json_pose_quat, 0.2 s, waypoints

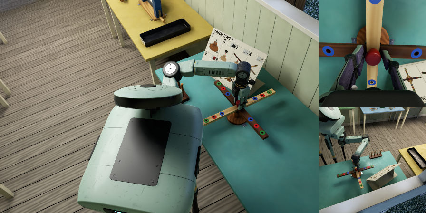R 563 -342 127, 0 0 -100, 79 62 0, 42. Base. Camera -476 -281 1317, 61 24 -75, 22 -97 -14
{"arm": {"position": [0.563, -0.342, 0.127], "rotation": [0.001, 0.438, 0.899, 0.000], "gripper": 0.042}, "base": [0.000, 0.000, 0.000]}

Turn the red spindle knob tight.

{"arm": {"rotation": [0.001, 0.204, 0.979, 0.000]}}
